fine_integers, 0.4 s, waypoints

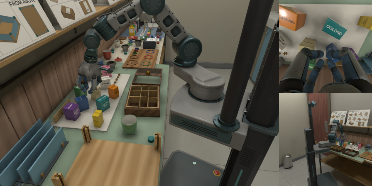R 583 215 113, 23 9 -97, 33 93 17, 21, tips 0 -20 157, 20 0 157, 0 20 157, -20 0 157. Base. Camera -86 760 600, 47 -70 -54, -84 -54 -2
58314,21485,11285,5258,28778,1980,2106,0,-1989,15732,1989,0,15703,0,2017,15711,-1992,0,15721,0,0,0

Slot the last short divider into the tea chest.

61684,23639,11285,-2573,28447,1217,2101,0,-2001,15734,2001,0,15699,0,2028,15707,-1923,0,15704,-15,0,-6
